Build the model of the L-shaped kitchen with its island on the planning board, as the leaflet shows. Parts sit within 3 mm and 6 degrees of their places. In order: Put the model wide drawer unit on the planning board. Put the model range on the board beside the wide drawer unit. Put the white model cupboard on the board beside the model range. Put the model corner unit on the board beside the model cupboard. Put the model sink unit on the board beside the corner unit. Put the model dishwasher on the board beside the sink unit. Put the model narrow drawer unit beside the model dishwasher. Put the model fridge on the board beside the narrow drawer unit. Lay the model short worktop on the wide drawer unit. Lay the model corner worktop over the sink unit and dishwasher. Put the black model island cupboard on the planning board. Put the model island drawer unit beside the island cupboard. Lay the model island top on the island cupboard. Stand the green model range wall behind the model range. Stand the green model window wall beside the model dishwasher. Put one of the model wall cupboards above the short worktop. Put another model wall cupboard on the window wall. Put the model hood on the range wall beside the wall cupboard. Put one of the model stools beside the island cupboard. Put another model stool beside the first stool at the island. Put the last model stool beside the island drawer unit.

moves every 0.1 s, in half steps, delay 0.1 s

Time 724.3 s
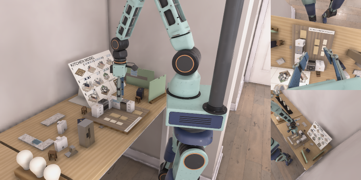C524 R479625510500600501498501400066e518481484

R428496395498426500500
R428498393498426500500
R428500393500424500500
R430500398500426500500
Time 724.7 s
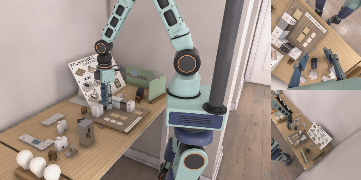C524 R463624488500600501552500415066e514482477

R436502404498436500500
R441502412498450502500
R449502423498466502500
R458502435498480502500
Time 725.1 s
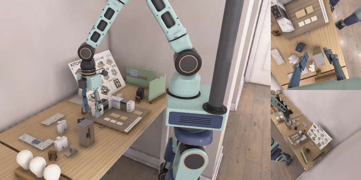C524 R450624467500600501584500446066e506486472

R473510458
R483514477498498502500
R495512492
R498504500500500500500
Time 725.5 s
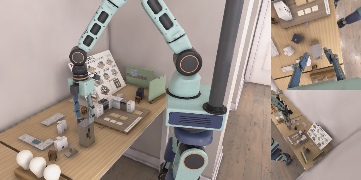C524 R444626459500600500587500451066e501490469

hold
hold
R502506500
R504514500498500502500
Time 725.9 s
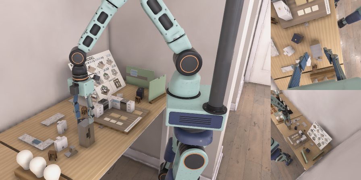C524 R444627459500600500587500451066e500490468

R504526500
R502534500
R500530500
R500522500
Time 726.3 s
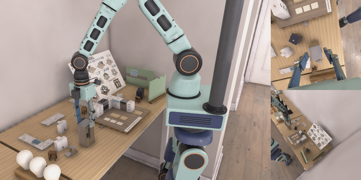C524 R445633459500600499587500451066e497492469

R500514500
R500510500
hold
hold
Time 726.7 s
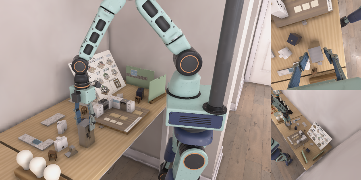C524 R445636459500600499587500451066e495494469

hold
R500500500500500500475
hold
hold
hold
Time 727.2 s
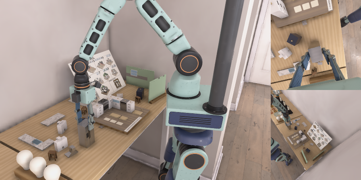C524 R445636459499600499587500451048e495494469

hold
hold
R500500500500500500493
R500500500500500500504
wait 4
R500482500
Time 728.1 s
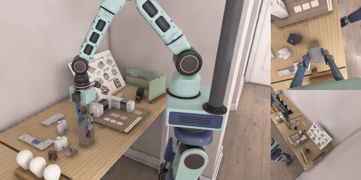C524 R445636459499600499587500451046e495494469

R502460502500502500500
R506432504500510500500
R507410508500520500500
R517396519500532500500
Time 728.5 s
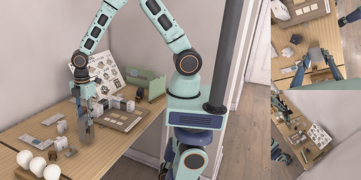C524 R445627460499600499586500449046e501489469

R526392532500540498500
R543402551500544498500
R558420568500546500500
R571450583500546500500
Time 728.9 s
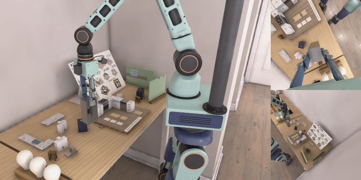C524 R451605467499600500568500427046e519479470

R577474591500544498500
R577492591500542498500
R571498585502536498500
R564500574502526498500
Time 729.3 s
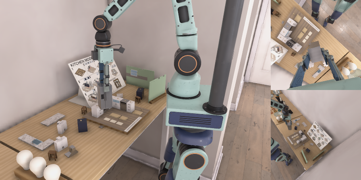C524 R467598485498600499540500408046e536474472

R552504561502514498500
R532510540502506498500
R515514519
R504512506
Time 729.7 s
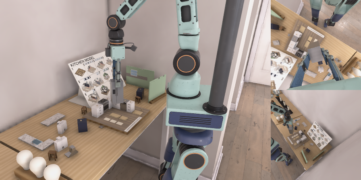C524 R479599498499600500528500404046e542473473

R500504502
hold
hold
B501502500
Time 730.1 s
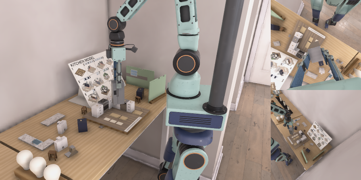C524 R479600499499600501528501404046e541473473

B504509500
B508518500
B511523499
B511524499
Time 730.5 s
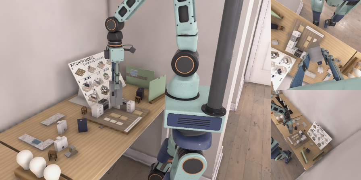C524 R476600494499600500528501404046e539473469

B510521499
B506513500
hold
hold
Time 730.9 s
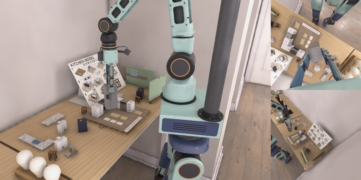C524 R471600487500600501528501404046e533473461

hold
hold
hold
hold
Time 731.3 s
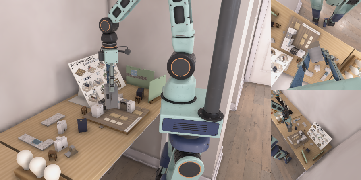C524 R472600487499600501528501404046e534473462

R503500518500502500500
R506500540500506500500
R508498565500518500500
R515498585500530500500
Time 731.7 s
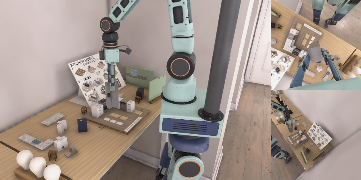C524 R472600493499600500524500403046e533473462

R532500600500544500500
R550500607502556500500
R573500591502558500500
R594500574502558498500
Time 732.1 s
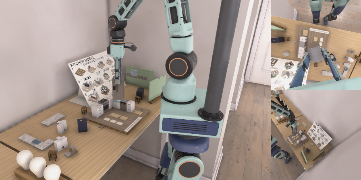C524 R481600514499600500489500401046e530474467

R599502548502552498500
R590506530502542498500
R577514517500528498500
R559528512500514498500
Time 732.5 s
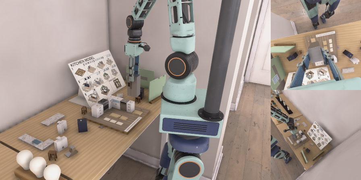C524 R501602524500600501454500411046e535473468

R532558506
R510586501
R500594500
R500584500
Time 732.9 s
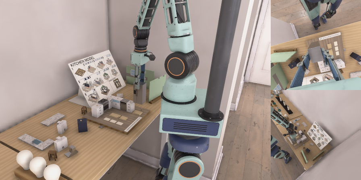C524 R507616525501600501451501413046e529475474

R502560498
R500538498
R500516500
R500504500
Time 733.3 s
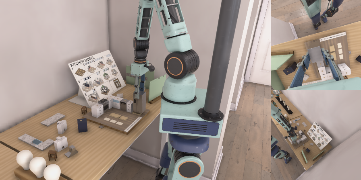C524 R507628525501600501451501413046e520481484

hold
hold
R492502502500502502500
R486506505
R486506505
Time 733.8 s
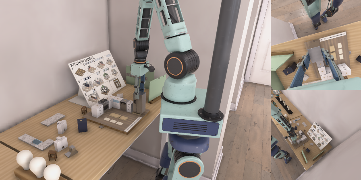C524 R507628525500600501451501413046e519481485

R490506503
R496510502
R500512500
R500510500
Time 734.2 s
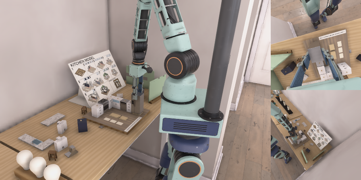C524 R504630526500600501451501413046e517482487

R500508500
hold
R500502500
hold
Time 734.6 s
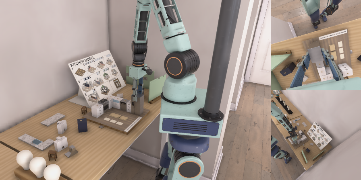C524 R504632526500600501451501413046e516483489

hold
R500502500498500500516
hold
R500502500500500500500
hold
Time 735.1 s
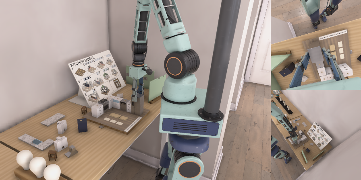C524 R504632526500600500451500413060e516484489

hold
hold
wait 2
R500482500
R498460502
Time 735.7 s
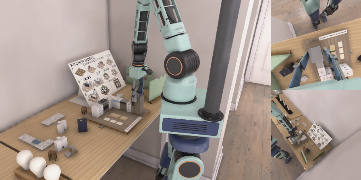C524 R504632526500600500451500413062e516484489

R492442507
R477440515500504500500
R450452535500512500500
R426474556498520500500
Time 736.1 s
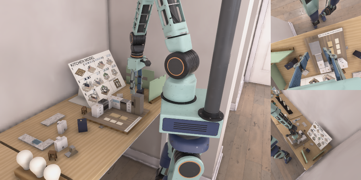C524 R501620528499600501449500414062e521479481

R411492575498532500500
R413504585500542500500
R422510595500546500500
R435516606500546502500
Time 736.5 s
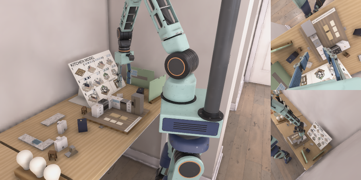C524 R483618545500600500428500430062e510485486

R457526612502546502500
R473534615502546502500
R487548613502546502500
R497564608502546502500
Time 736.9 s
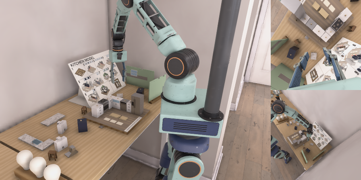C524 R474624570500600499409500459062e497501500

R503580588502542502500
R504590568502536502500
R503590542502526502500
R505580522502514502500
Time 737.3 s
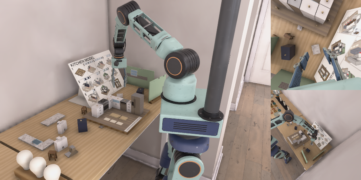C524 R474642587500600499401500487062e492521516

R504560508
R502540504502502500500
R500520500
hold
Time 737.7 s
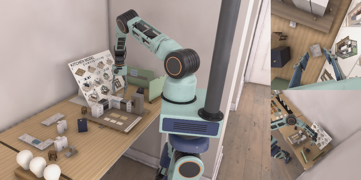C524 R474654589500600499400500492062e491531521

hold
hold
R500508500
R500514500502498500500
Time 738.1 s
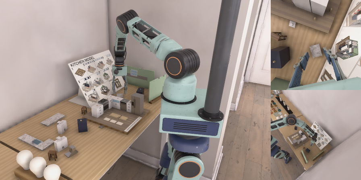C524 R474654589500600500400500492062e491531521

R500518500
R500516500
R500512500
R500508500
